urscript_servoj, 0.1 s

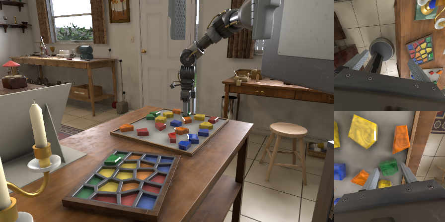R joints 85 99 -128 81 -48 7 -79, 185 -740 38, 0 0 -100, -44 -90 0, 59. L joints 147 19 -124 125 -49 37 -137, 401 148 418, 0 0 -100, 49 -87 0, 110. Torso joints 785. Base. Camera 506 419 406, -17 -94 -29, -98 18 0
servoj([1.4846, 1.7236, -2.2290, 1.4115, -0.8399, 0.1221, -1.3851]) # right
rq_move(117) # right
servoj([2.5712, 0.3307, -2.1587, 2.1838, -0.8592, 0.6528, -2.3903]) # left
rq_move(0) # left
set_torso([0.785])
set_base([0.000, 0.000, 0.0000])

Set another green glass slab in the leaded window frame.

servoj([1.4804, 1.7165, -2.2449, 1.4102, -0.8180, 0.1255, -1.3759]) # right
set_base([0.000, 0.000, 0.0004])
